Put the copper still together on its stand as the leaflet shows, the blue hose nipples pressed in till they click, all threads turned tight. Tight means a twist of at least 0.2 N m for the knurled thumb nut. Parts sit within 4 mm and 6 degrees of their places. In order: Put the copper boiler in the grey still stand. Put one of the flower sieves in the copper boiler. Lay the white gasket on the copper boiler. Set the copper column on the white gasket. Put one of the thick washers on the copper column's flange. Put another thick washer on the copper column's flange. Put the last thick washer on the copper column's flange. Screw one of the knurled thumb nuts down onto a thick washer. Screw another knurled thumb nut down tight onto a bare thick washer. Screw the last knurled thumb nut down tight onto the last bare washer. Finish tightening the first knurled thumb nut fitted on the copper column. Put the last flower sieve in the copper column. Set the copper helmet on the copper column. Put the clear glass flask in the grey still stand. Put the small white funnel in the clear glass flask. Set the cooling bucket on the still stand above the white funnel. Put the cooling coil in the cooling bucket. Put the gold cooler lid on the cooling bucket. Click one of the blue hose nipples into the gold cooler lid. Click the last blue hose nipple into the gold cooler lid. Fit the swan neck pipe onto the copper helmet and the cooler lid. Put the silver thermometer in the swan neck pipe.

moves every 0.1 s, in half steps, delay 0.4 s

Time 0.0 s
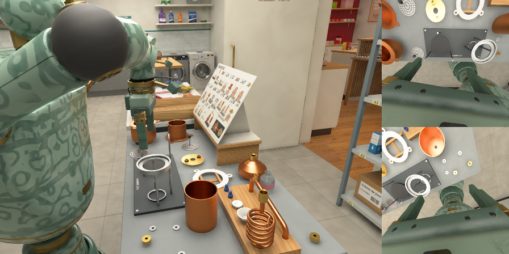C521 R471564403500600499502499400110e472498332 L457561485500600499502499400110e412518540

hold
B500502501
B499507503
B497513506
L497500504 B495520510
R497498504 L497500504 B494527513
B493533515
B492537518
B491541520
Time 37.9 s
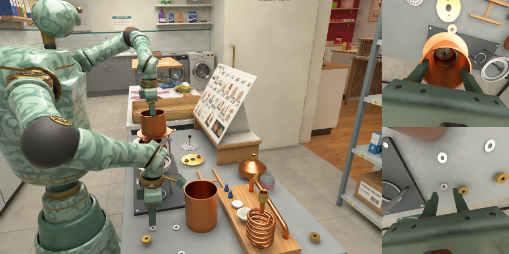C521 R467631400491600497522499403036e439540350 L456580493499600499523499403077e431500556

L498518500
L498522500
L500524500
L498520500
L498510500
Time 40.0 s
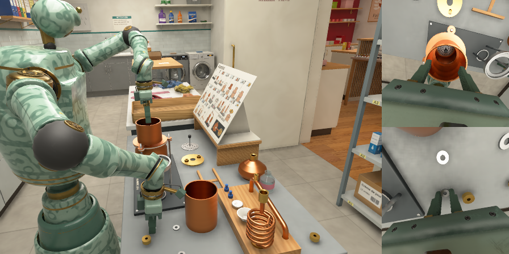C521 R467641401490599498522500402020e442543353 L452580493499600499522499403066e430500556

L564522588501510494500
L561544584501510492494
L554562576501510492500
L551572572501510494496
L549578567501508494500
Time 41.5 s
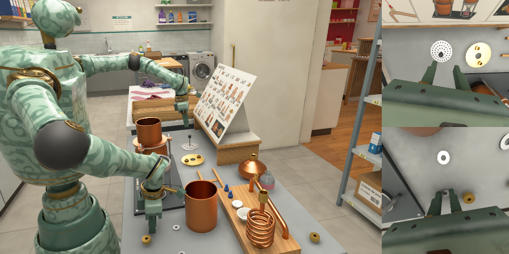C521 R467641401490599498522500403019e442543353 L491610546513599498499499400040e424531579

hold
hold
hold
R500482502
R503460505
R510430512
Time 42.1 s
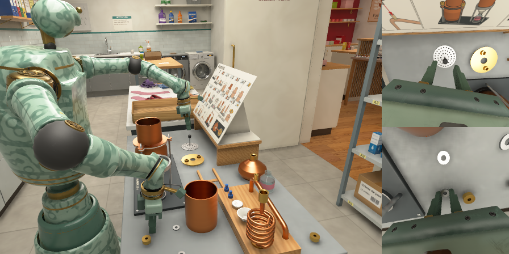C521 R467641401490599498522500403019e442543353 L493614549515599499498499400040e424535579

R517412521
R523402530
R528400537
R529400542
R529400544
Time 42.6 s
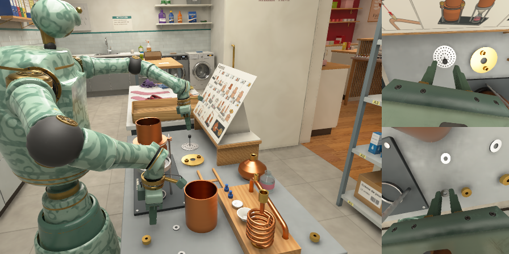C521 R468631403490600498522500403019e440540351 L493614549515599499498499400040e424535579

R528402548
R530406552e538454539
R533418565
R537434578
R537456592
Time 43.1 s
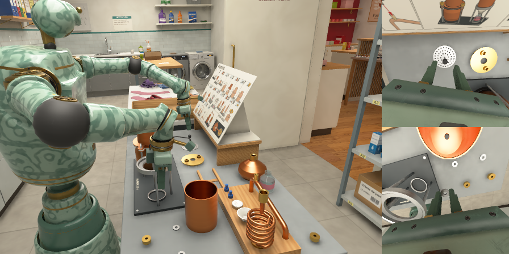C521 R475605412490600498522500403019e444532353 L493614549515599499498499400040e424535579

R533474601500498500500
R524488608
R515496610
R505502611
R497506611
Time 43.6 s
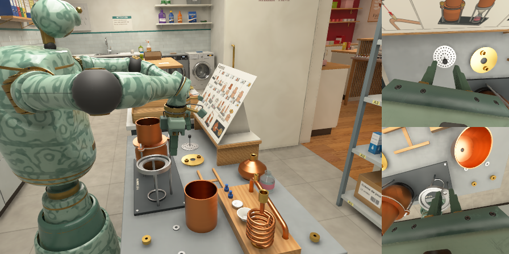C521 R485588432490599497522500403019e456522368 L493614549515599499498499400040e424535579

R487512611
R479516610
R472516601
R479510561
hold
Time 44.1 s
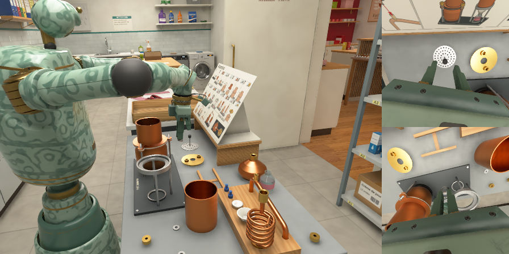C521 R488588460490599497523499403000e467520393 L493614549515599499498499400040e424535579

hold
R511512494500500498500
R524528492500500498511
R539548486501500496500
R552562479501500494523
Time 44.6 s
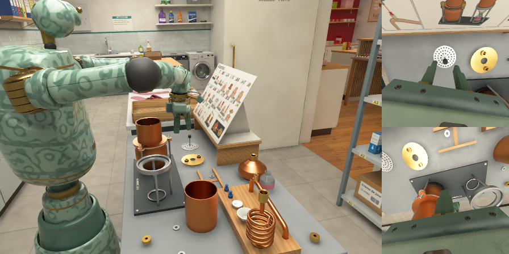C521 R484591477490599497523499403000e470521411 L493614549515599499498499400040e424535579

R559572474501500492500
R559578474503500492511
R559582474503500492500
R559582476501500492500
R555578477501500492500
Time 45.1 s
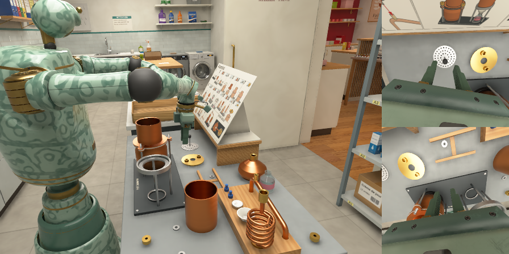C521 R493601473493600497523499403026e470528410 L493614549515599499498499400040e424535579

R548574480
R537558484501500494500
R526540488
R513518494
R504506499
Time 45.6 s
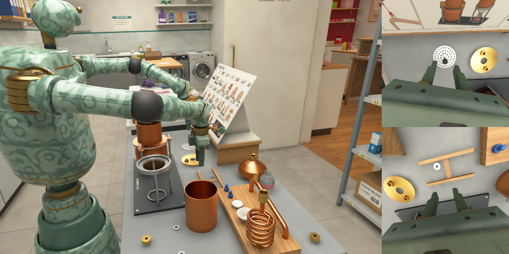C521 R507622467498600499523499403037e470543412 L493614549515599499498499400040e424535579

hold
hold
hold
R500498498
hold
